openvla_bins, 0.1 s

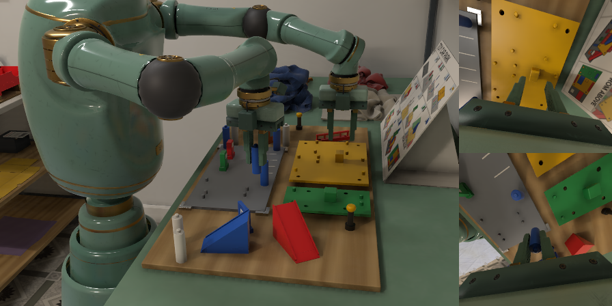R 57 11 1060, 5 93 37, 88 14 -46, 19. L 274 -44 1229, 4 92 38, 98 4 -22, 40. Base. Camera 1338, -4 -92 -38

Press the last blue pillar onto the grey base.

113 124 142 128 128 128 0 128 128 128 128 128 128 92 128 128 128
